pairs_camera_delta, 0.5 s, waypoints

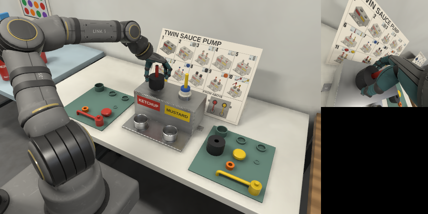R -14 -111 904, -3 80 60, 92 -21 33, 62, tips 12 2 105, 20 76 105, 5 77 105. Base. Camera 616, 2 -80 -60

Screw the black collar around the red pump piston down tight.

position x=+0 y=+1 z=-1 rotation rx=+1.9 ry=-51.9 rz=-38.9 grip=+1 thumb thumb_x=+0 thumb_y=+0 thumb_z=+0 index index_x=+0 index_y=+0 index_z=+0 middle middle_x=+0 middle_y=+0 middle_z=+0 | base forward=+0 left=+0 turn_left=+0.0
